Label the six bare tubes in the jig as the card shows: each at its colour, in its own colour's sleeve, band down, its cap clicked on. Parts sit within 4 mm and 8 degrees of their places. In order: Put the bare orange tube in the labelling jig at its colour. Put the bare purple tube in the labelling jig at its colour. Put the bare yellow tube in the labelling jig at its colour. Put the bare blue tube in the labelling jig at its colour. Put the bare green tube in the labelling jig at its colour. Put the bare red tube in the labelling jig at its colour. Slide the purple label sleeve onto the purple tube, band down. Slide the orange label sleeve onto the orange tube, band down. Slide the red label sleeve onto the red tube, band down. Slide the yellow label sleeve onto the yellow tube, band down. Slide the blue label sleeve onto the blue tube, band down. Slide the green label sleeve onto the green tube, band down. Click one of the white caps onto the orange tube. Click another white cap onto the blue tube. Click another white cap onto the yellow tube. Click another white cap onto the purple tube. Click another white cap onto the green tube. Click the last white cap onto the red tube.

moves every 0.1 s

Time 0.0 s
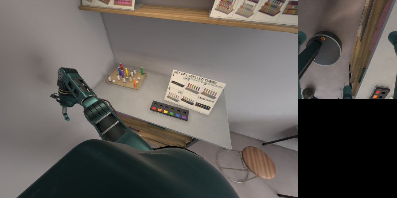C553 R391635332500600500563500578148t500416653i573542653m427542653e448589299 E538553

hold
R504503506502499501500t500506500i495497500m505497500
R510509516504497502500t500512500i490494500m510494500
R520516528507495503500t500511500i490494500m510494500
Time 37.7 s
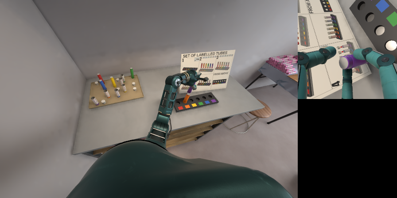C553 R580620373561571535439570464033t500469653i518511653m481511653e514628295 E482553

R555503495500507500500
R555504495500508499500
R555504495500508499500
R554504495500507499500
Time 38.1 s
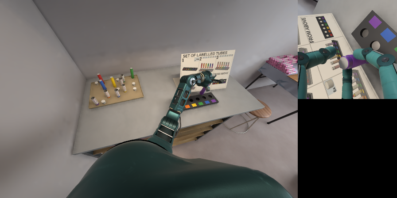C553 R603622370565571528435570471033t500469653i518510653m481511653e525621297 E482553

R548503495501506500500
R539505496501504500500
R523508498
R509511499500501499500
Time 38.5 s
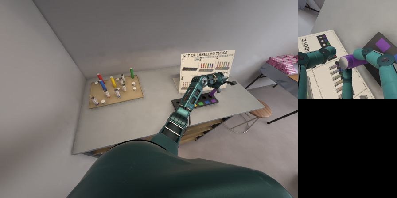C553 R619624368566571524433570475033t500469653i518510653m481511653e533615298 E482553

R501507500
hold
hold
R500500500
hold
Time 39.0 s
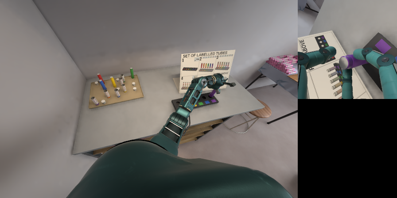C553 R620626368567571524434571475033t500469653i518510653m481511653e533615298 E482553

R500501500
R499502500
R499504500
R499505500
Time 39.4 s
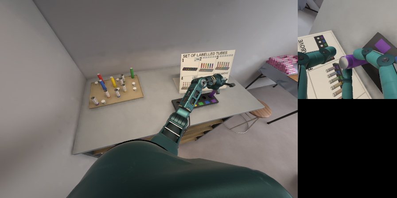C553 R620628368567571524434571475033t500469653i518510653m481511653e533615298 E482553

R500506500
R500507500
R500508499
R500508499
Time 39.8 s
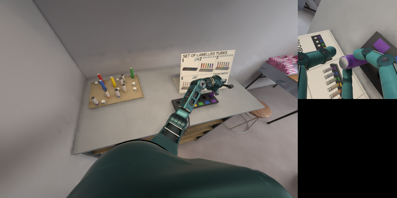C553 R620631368567571524434571475033t500469653i518510653m481511653e532616298 E482553

R500507500
R500506500
hold
hold
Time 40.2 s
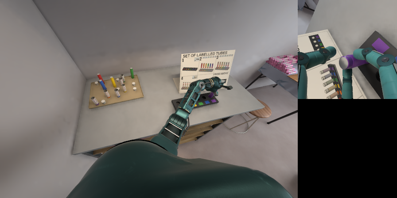C553 R620633368567571524434571475033t500469653i518510653m481511653e532617297 E482553

hold
Ri495497498m505497498
Ri498499499m502499499
Rt500499500i501500500m499500500
Rt500498500i501501500m499501500
Rt500497500i502501500m498501500
R500499500t500497500i502501500m498501500
R498491500t500496500i504502500m496502500
R493481499500499500500t500499500i504502500m496502500
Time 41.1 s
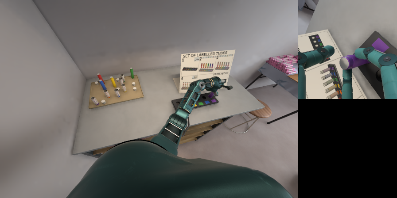C554 R620631368567571524434571475040t500465653i521512653m478513653e532617297 E482553

R479477496500497501500t500501500i506504500m494503500
R464479493499494502500t500504500i505503499m496502499
R452485492499492502500t500504500
R446491490499490502500
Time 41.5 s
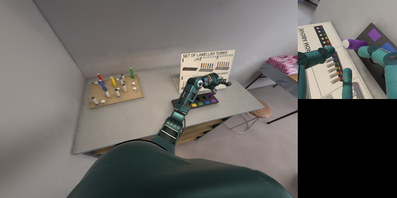C553 R607623366563572528435570470046t500467653i527516652m473515653e526623295 E482553

R444495490499490502500
R444496490499490502500
R444496490498490502500
R444496490498489502500
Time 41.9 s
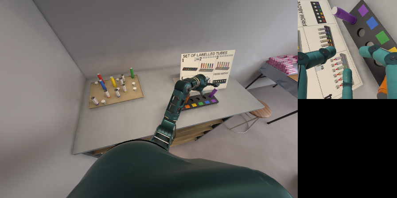C553 R583621362557574536438568460046t500468653i528516652m473516652e516632288 E482553

R444496490498489502500
R444497490498490503500
R444497490498490503500
R444496491499490502500
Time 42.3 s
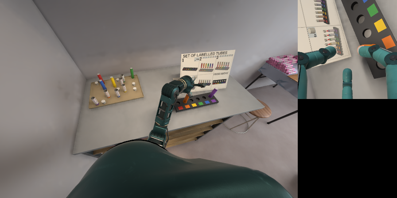C553 R563619359550576542443565451046t500468653i528516652m473516652e508636284 E482553

R444496492498490502500
R444496495498490502500
R444496499498490502500
R444497503498490502500
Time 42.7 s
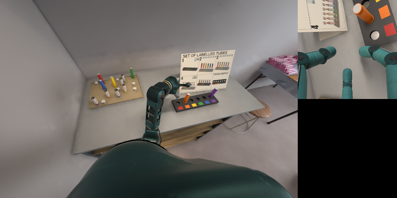C553 R537618357541578548450563441046t500468653i528516652m473516652e499638282 E482553

R444496508498489502500
R445496513498489502500
R446496517498490502500
R448497521498490502500
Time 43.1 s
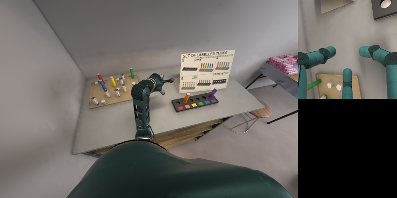C553 R514616362532580551458560432046t500468653i528516652m473516652e490637285 E482553

R448497523498490502500
R449497523498489501500
R449496523498489501500
R449496523498489501500
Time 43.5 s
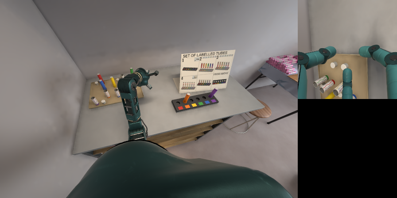C553 R492615372523582553468558425046t500468653i528516652m473516652e482632291 E482553

R448496524498490501500
R449497524499490501500
R449497523499489501500
R449497523498489502500
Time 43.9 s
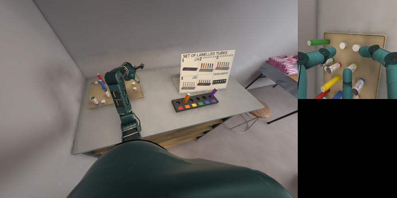C553 R470614382515583553479555419046t500468653i528516652m473516652e473626297 E482553

R449496523498489501500
R449496524498489501500
R449497524499490501500
R449498523499490501500
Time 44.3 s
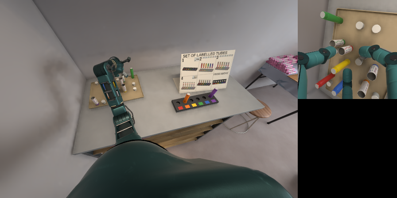C553 R449612392506585552491552415046t500468653i528516652m473516652e465616303 E482553

R450502523499489501500
R451507523499489501500
R460517519499492500500
R471524513499494500500
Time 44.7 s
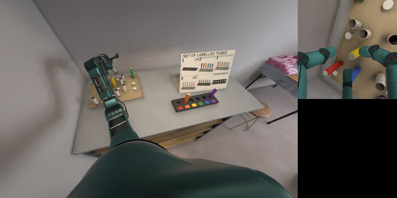C553 R429615401499587550503550413046t500468653i528516652m473516652e458607307 E482553

R486524507
R495518503501498501500
R500510500
R501504500
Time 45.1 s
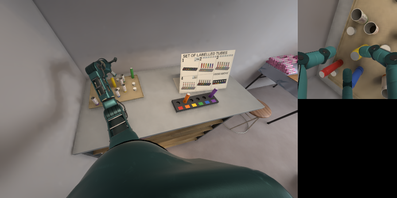C553 R425623403497587550506550413046t500468653i528516652m473516652e458608306 E482553

hold
hold
R501509502
R501518503500501500500
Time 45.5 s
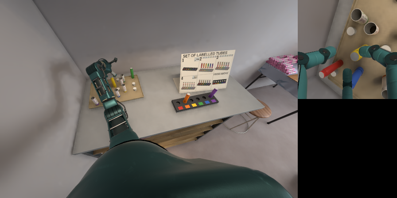C553 R425624403497587550505550414046t500468653i528516652m473516652e458608306 E482553

R501523503
R499522503
R500518502
R500512500
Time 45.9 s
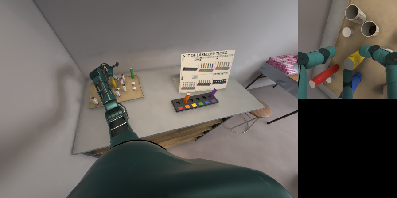C553 R425633404497587550505550413046t500468653i528516652m473516652e459610305 E482553

hold
R500501500
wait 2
Ri497498501m503498501
hold
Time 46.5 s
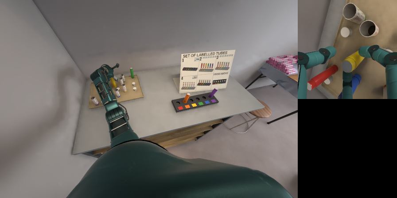C553 R425635404497587550505550414045t500468653i527515653m474515653e459611305 E482553

hold
Ri497498501m504498501
Ri496498500m504498500
Ri496498500m505497500
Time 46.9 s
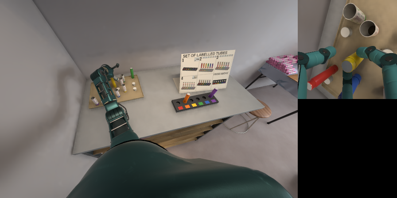C553 R425634404497587550505550414039t500468653i523513654m478513654e459611305 E482553

Ri495497499m505497499
Ri495497499
hold
Ri495497499m504498499
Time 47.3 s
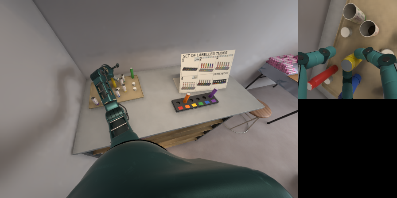C553 R425635404497587550505550414034t500468653i520511653m481511653e459611305 E482553

Ri495497499m505497498
Ri494497498m507496497
R500498500i493496497
R500490500m507496497
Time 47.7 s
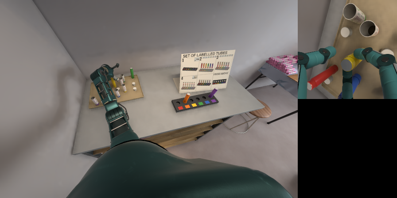C553 R425634404497587550505550413033t500468653i519511653m482511653e459611305 E482553

R501479500
R504466499500502500500
R510458497499505500500
R520455494499510500500
